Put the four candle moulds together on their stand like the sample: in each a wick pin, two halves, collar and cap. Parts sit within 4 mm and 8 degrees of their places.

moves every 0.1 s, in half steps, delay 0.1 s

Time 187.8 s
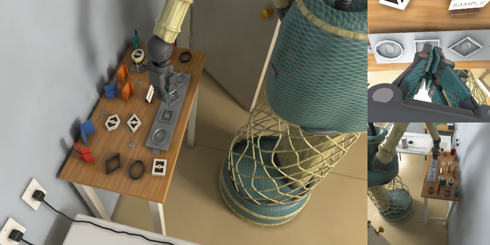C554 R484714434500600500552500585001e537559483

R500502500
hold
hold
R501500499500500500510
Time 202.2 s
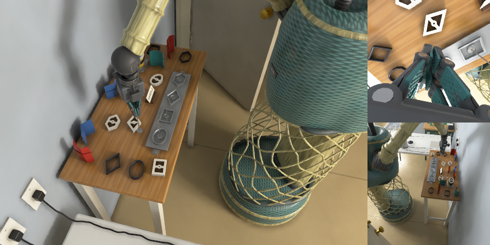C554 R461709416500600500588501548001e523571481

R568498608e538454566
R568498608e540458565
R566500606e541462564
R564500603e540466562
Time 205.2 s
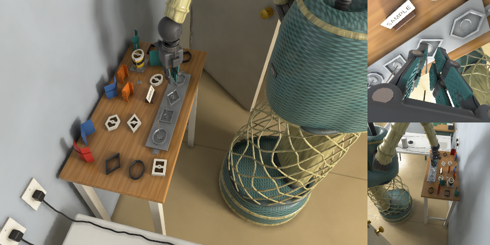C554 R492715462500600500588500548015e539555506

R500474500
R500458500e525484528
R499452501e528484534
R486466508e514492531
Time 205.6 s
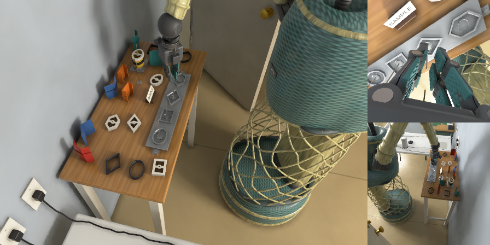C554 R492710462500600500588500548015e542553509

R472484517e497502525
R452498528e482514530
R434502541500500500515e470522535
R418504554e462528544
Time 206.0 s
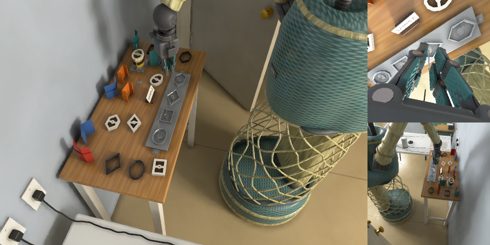C554 R486705465500600500588500548015e542553515

R407506562e459534547
R402508564e459538547
R405506558e460538542
R418504551e467534533
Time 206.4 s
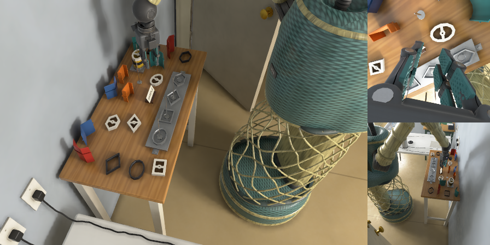C554 R467706478501600499587500548030e534560526

R435504542e473528524
R456504527e482518513
R473500516e489510506
R489500506e496504501
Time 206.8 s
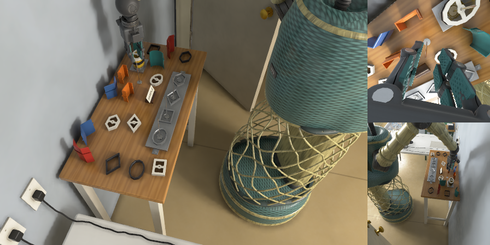C554 R452707487501600499588500548030e527567532

Re500500497
hold
hold
hold
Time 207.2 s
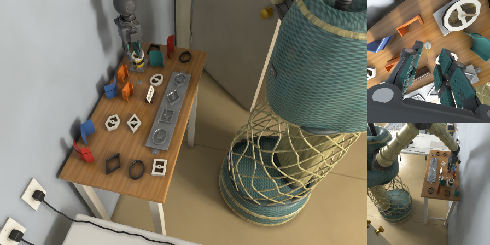C554 R451707488500600500587500548030e527567532

hold
R504518499
R507534496
R506540494e482516490
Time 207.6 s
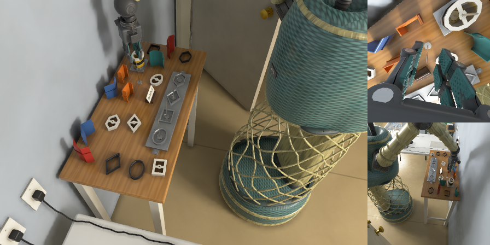C554 R451710488500600500588500548030e526568532

R503532497500500500489e483514494
R503526500e487512496
R503518500e490508496
R501510499e494504497
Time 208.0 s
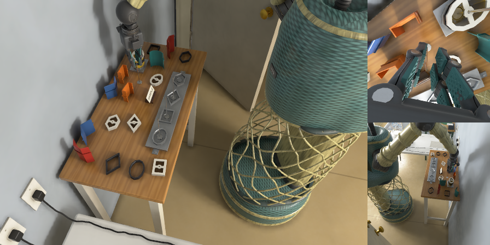C554 R452717488500600500588500548019e523571530

Re499500499
hold
R500498500500500500481
hold
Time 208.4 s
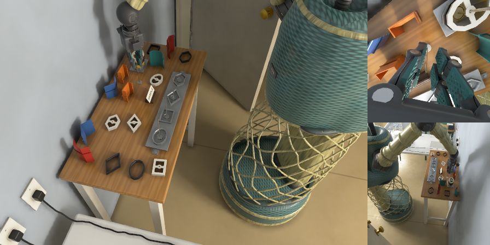C554 R452717488500600500588500548019e522571529

hold
hold
hold
hold
R504486499
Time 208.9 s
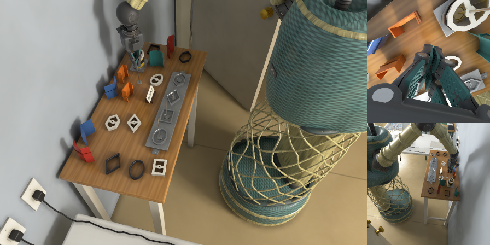C554 R452717488500600500588500548001e522571530

R513472499
R533460501
R557458503e548460514
R586472504e557456511
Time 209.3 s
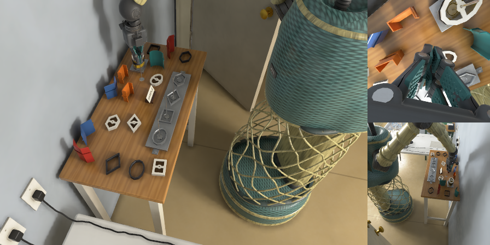C554 R457711488500600500588500548001e526567530

R607490506e558456504
R619498506e561456499
R622498506e561458496
R610500506e554464494
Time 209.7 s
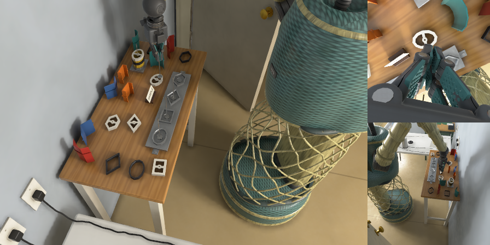C554 R480709489499600500587501548001e539557531

R591502506e542472494
R562504503e527484496
R538506501
R517504500
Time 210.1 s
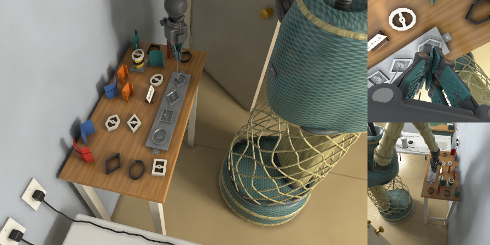C554 R497709490500600500587500548001e549551529

hold
hold
hold
R501508496
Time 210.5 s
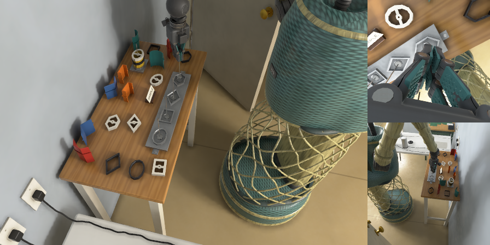C554 R498710490500600500588500548001e550550529

R504514493
R503516494
R500514497
R500510500
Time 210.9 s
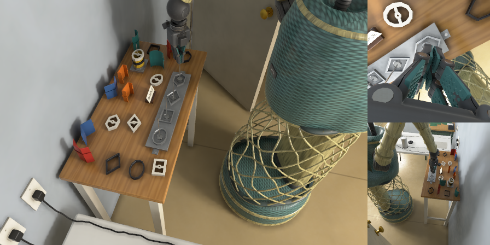C554 R499713489500600500587500548001e548551527

R500508500
R500506500
R500506500
hold
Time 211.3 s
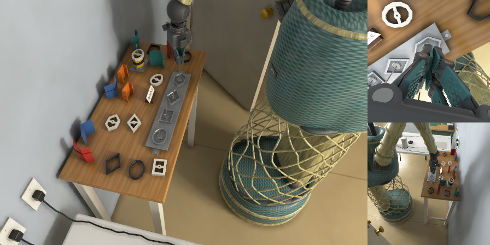C554 R498714489500600500587500548001e546552525

hold
R500500500
hold
hold
hold
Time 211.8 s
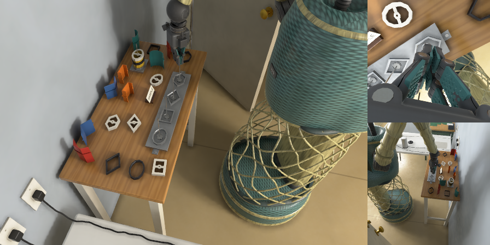C554 R498714489500600500587500548001e546552526

R500500500500500500510
R500500500500500500509
hold
hold
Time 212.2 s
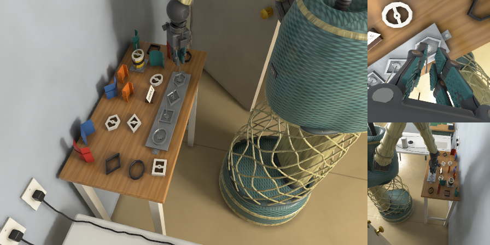C554 R498714489500600500587500548015e546552526

hold
hold
R501488499
R501476499
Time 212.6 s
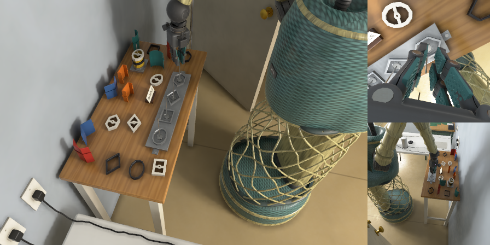C554 R498714489500600500588500548015e546552525

R501460499
R499454501
R492466508500492500500
R480486517500480500500e500510545
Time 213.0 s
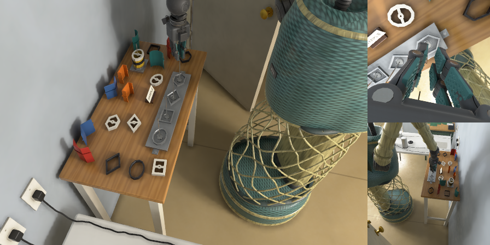C554 R498706489500600500587500549015e552549529

R462504533500464500500e479528566
R446514551501450499531e467542583
R433520566500434500500e462558603
R426524571500426500500e460568610
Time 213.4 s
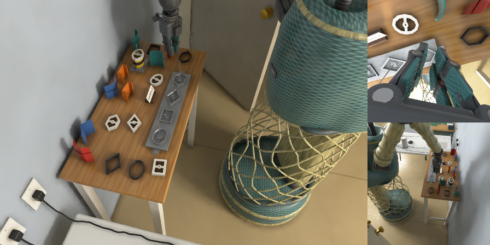C554 R489707498501600500568500573021e549554543

R432526565501432501500e466568596
R442524552501444501500
R462516535501460501500
R476508521501476501500
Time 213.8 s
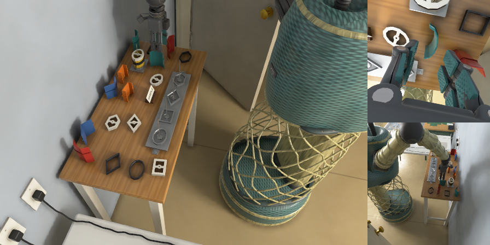C554 R476712511501600499528500596046e542569564

R490504507501488501500
hold
hold
hold
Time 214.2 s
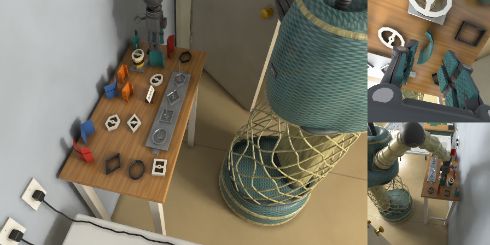C554 R474713513500600500520500598046e541572567

R500498500
hold
hold
R501498499
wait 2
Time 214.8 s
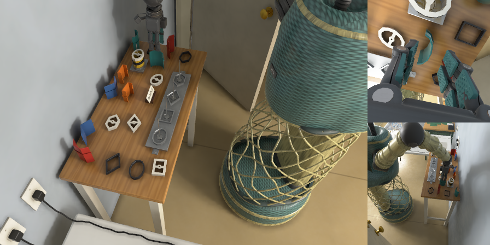C554 R474713513500600500521500598046e541572567

hold
R500518500
R501536499e477514494
R501542499
R501536499500500500480
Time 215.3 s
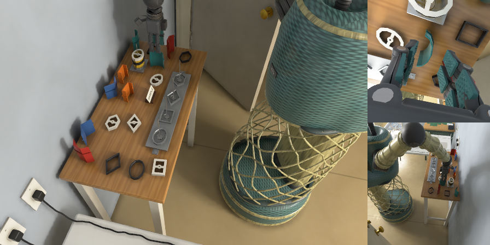C554 R474717513500600500520500598046e539573566

R501526499
R501518499
R500510500
hold
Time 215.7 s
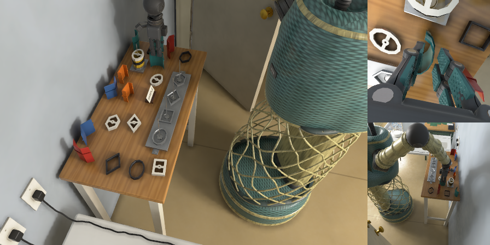C554 R474723513500600500520500598026e534575564

hold
R501498499500500500482
hold
hold
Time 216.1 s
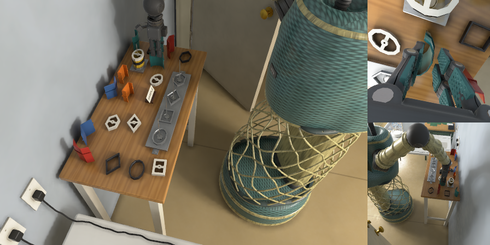C554 R474723513500600500520500598024e534575564

R500500500500500500496
hold
hold
hold
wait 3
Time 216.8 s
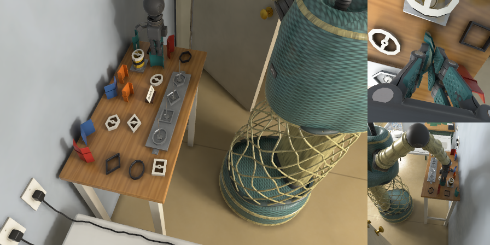C554 R474723513500600500520500598010e534575564

R501500499
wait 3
R500494497
R500484494500498500500
R501466479500492500500e514492506
R503452460500484500500e517488503
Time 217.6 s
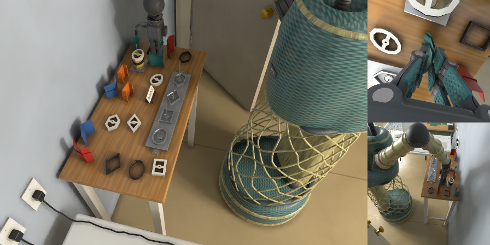C554 R474722512500600500520500598010e535574564

R503438438500474500500e513484493
R503428415500464500500e507482484
R504422394500456500500e500484475
R504424383500452500500e493488467
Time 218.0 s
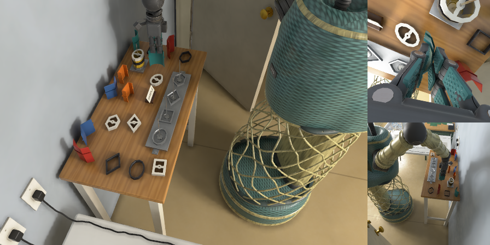C554 R474709500500600500502500600010e538571563

R504426380499448499500e486492463
R504430377499448499500e479494459
R504440377499448499500e473500453
R506456378499448499500e465504445
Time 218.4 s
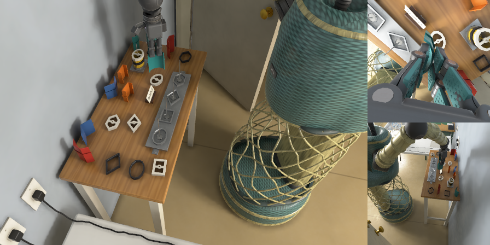C554 R475693475500600501465499594010e535568554

R503472378497448500500e458510438
R503486378497450500500e453516431
R506498378500450500500e451522425
R506502378500448500500e451526422
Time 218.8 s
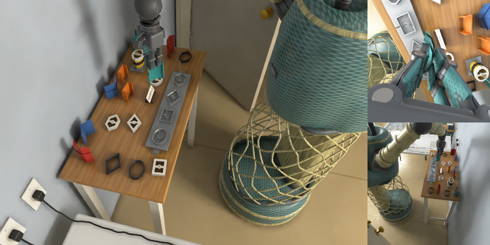C554 R476686449500600500432500574010e527570540

R503502378497448500500e453526419
R503502381497450500500e458528421
R504502394499456501500e462528428
R504506411499462501500
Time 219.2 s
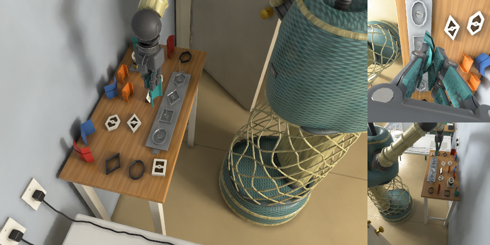C554 R477686423500600501410500543010e517575522

R501518436497472500500
R501538459499482499500
R500564480
R499586493499498501500e473534476
